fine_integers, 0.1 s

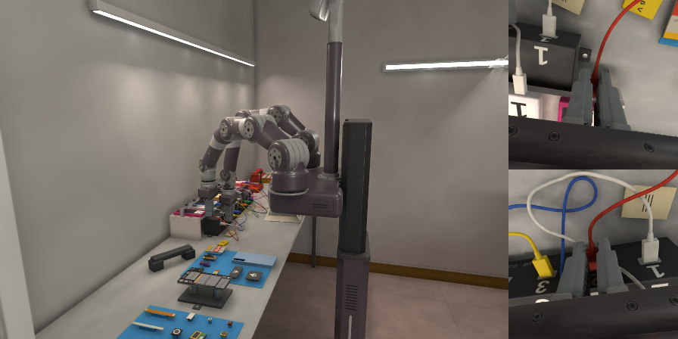R 435 -242 857, 0 -1 -100, 0 100 -1, 14. L 481 -115 921, 0 -1 -100, 0 100 -1, 10. Base. Camera -128 1184 1408, 28 -94 -20, -96 -29 -1
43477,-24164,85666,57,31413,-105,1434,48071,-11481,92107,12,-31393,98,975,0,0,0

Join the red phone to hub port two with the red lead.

43446,-24095,85671,25,31404,-85,2934,48014,-11482,92134,9,-31397,97,34,-22,12,-3
